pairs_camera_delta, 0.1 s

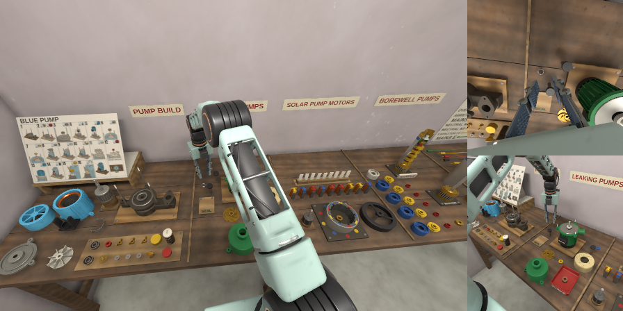R -142 82 919, 1 75 66, 88 -31 35, 34. Base. Camera 779, 0 -75 -66

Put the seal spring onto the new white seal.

position x=-12 y=+31 z=+29 rotation rx=+0.4 ry=-0.3 rz=+0.3 | base forward=+0 left=+0 turn_left=+0.0
